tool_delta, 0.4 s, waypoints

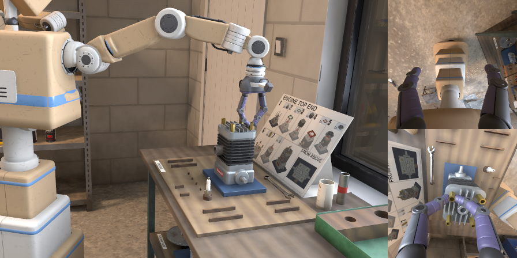R 194 293 1171, 0 100 0, -92 0 -38, 8, tips 0 -13 146, 0 11 146. L -533 316 1562, 0 100 0, 98 0 -18, 126, tips 0 75 146, 0 -74 147. Base. Camera 529, 1 27 96, 100 -4 0

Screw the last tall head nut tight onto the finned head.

R500501500500501545492t500513494i500483492 L500500500 B500500500
